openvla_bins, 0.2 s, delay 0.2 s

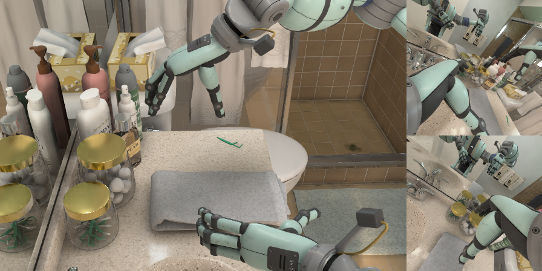R -29 -45 758, -7 80 60, -100 -5 -6, 96, tips 15 -11 123, 21 105 125, 4 105 125, -13 106 122. L 82 113 667, -4 -28 96, 100 -2 4, 96, tips 15 36 106, 21 -130 107, 4 -130 108, -13 -131 105. Camera 688, 1 -80 -60

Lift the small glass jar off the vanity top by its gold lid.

92 153 133 128 128 129 255 128 128 128 128 128 128 128 127 128 128 128 128 125 137 146 153 127 129 255 128 128 128 128 128 128 128 128 128 128 128 128
